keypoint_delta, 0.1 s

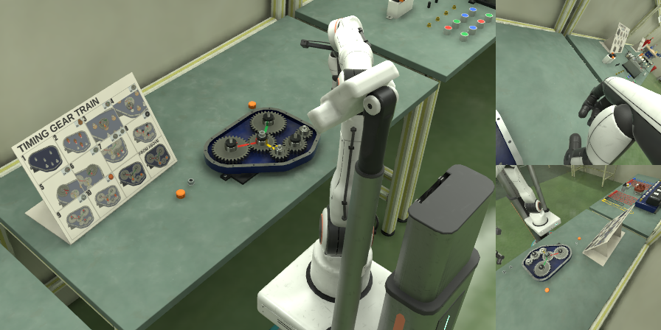R 276 1170 1663, 1 100 -1, 25 1 97, 21, tips 24 37 155, 24 96 156, 9 61 106, -14 57 94, -30 56 85. Base. Camera 1322, 0 67 74, 100 0 0

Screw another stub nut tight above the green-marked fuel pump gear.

R528498500504500497493499508t499500500i500500500m500500500r500500500l500500500 B500500500
